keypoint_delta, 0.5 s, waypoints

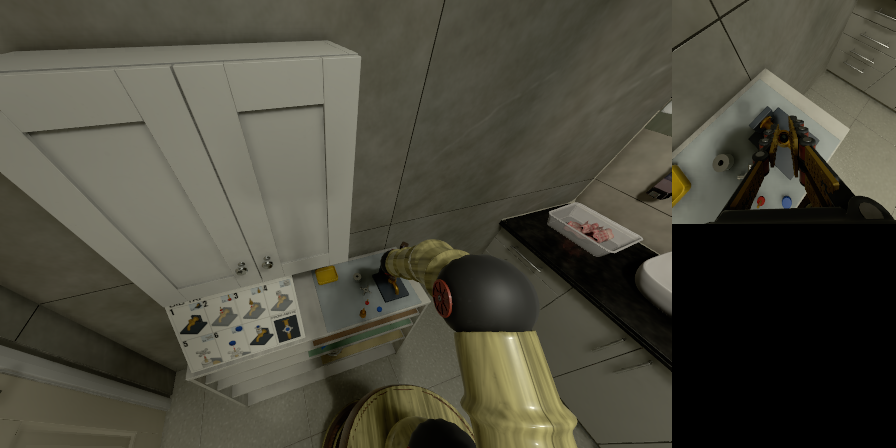R 258 810 545, 28 83 48, 86 0 -50, 16. Camera 964, 0 70 71, 100 0 0

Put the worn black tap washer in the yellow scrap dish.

R500528500498499502498500502
